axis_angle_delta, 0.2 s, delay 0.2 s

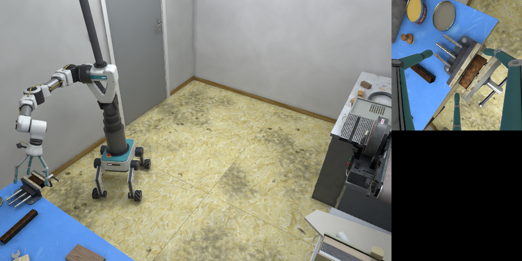R 877 -164 191, 43 -24 -87, -76 42 -49, 144, tips 0 -70 200, 66 39 200, -77 45 198. Base. Camera 1967 803 1384, -80 -6 -60, -7 100 1

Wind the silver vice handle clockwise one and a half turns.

position: -3.4 1.9 5.2; rotation: -0.53 -0.84 -0.09 5.6; gripper: 13.0; thumb: 0.0 0.0 0.0; index: -0.5 -0.3 0.0; middle: 1.4 -0.9 0.2
base: 0.0 0.0 0.0
